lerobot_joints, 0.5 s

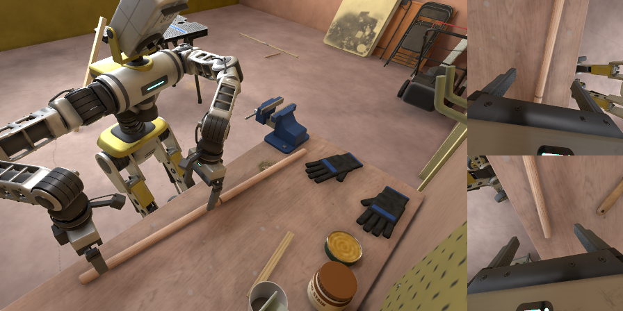R joints 130 88 -118 104 -86 101 -55, 356 -458 111, 1 0 -100, 95 -32 1, 110. L joints 105 -16 -101 51 -59 76 -45, 444 -185 109, -8 -25 -97, -95 31 0, 110. Torso joints 375. Camera 766 -557 708, -37 63 -68, 83 55 6
{"right_j1.pos": 130.2, "right_j2.pos": 87.8, "right_j3.pos": -117.9, "right_j4.pos": 104.4, "right_j5.pos": -85.8, "right_j6.pos": 101.1, "right_j7.pos": -55.0, "right_grip.pos": 100, "left_j1.pos": 104.8, "left_j2.pos": -16.2, "left_j3.pos": -101.4, "left_j4.pos": 50.9, "left_j5.pos": -58.8, "left_j6.pos": 76.2, "left_j7.pos": -44.6, "left_grip.pos": 100, "t1.pos": 375.3}

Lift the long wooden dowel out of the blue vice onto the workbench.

{"right_j1.pos": 131.4, "right_j2.pos": 86.5, "right_j3.pos": -115.4, "right_j4.pos": 103.1, "right_j5.pos": -84.2, "right_j6.pos": 104.8, "right_j7.pos": -54.9, "right_grip.pos": 100, "left_j1.pos": 106.8, "left_j2.pos": -15.6, "left_j3.pos": -99.8, "left_j4.pos": 50.1, "left_j5.pos": -57.8, "left_j6.pos": 78.9, "left_j7.pos": -45.2, "left_grip.pos": 100, "t1.pos": 375.2}
